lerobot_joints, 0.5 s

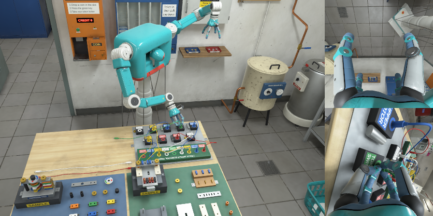R joints 27 20 -67 92 -14 -80 136, 446 -134 46, 69 -18 -70, 29 -81 50, 1, tips 0 -2 120, 12 0 121, 0 13 121, -6 0 122. L joints 65 96 -29 111 -64 116 -49, 328 425 533, 0 0 -100, 0 -100 0, 126, tips 0 73 123, 73 0 123, 0 -73 123, -73 0 123. Torso joints 660. Base. Camera 1132 -1393 1267, -45 66 -60, 81 59 4
{"right_j1.pos": 27.0, "right_j2.pos": 20.4, "right_j3.pos": -67.2, "right_j4.pos": 91.6, "right_j5.pos": -13.8, "right_j6.pos": -80.4, "right_j7.pos": 136.3, "right_grip.pos": 1, "right_thumb_x.pos": 0.0, "right_thumb_y.pos": -1.7, "right_thumb_z.pos": 119.9, "right_index_x.pos": 12.5, "right_index_y.pos": 0.0, "right_index_z.pos": 121.0, "right_middle_x.pos": 0.0, "right_middle_y.pos": 13.0, "right_middle_z.pos": 121.1, "right_ring_x.pos": -5.7, "right_ring_y.pos": 0.0, "right_ring_z.pos": 122.3, "left_j1.pos": 65.4, "left_j2.pos": 96.0, "left_j3.pos": -29.0, "left_j4.pos": 110.7, "left_j5.pos": -64.4, "left_j6.pos": 115.6, "left_j7.pos": -49.2, "left_grip.pos": 100, "left_thumb_x.pos": 0.0, "left_thumb_y.pos": 72.7, "left_thumb_z.pos": 123.1, "left_index_x.pos": 72.8, "left_index_y.pos": 0.0, "left_index_z.pos": 123.1, "left_middle_x.pos": 0.0, "left_middle_y.pos": -72.8, "left_middle_z.pos": 123.1, "left_ring_x.pos": -72.8, "left_ring_y.pos": 0.0, "left_ring_z.pos": 123.1, "t1.pos": 660.2, "forward.pos": 0.0, "left.pos": 0.0, "turn_left.pos": 0.0}

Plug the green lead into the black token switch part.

{"right_j1.pos": 27.0, "right_j2.pos": 20.4, "right_j3.pos": -67.1, "right_j4.pos": 91.9, "right_j5.pos": -13.9, "right_j6.pos": -80.7, "right_j7.pos": 136.2, "right_grip.pos": 9, "right_thumb_x.pos": 0.0, "right_thumb_y.pos": -7.8, "right_thumb_z.pos": 120.5, "right_index_x.pos": 18.6, "right_index_y.pos": 0.0, "right_index_z.pos": 121.8, "right_middle_x.pos": 0.0, "right_middle_y.pos": 18.5, "right_middle_z.pos": 121.9, "right_ring_x.pos": -11.1, "right_ring_y.pos": 0.0, "right_ring_z.pos": 122.6, "left_j1.pos": 65.3, "left_j2.pos": 96.0, "left_j3.pos": -29.0, "left_j4.pos": 110.8, "left_j5.pos": -64.4, "left_j6.pos": 115.5, "left_j7.pos": -49.3, "left_grip.pos": 100, "left_thumb_x.pos": 0.0, "left_thumb_y.pos": 72.7, "left_thumb_z.pos": 123.1, "left_index_x.pos": 72.8, "left_index_y.pos": 0.0, "left_index_z.pos": 123.1, "left_middle_x.pos": 0.0, "left_middle_y.pos": -72.8, "left_middle_z.pos": 123.1, "left_ring_x.pos": -72.8, "left_ring_y.pos": 0.0, "left_ring_z.pos": 123.1, "t1.pos": 660.3, "forward.pos": 0.0, "left.pos": 0.0, "turn_left.pos": 0.0}
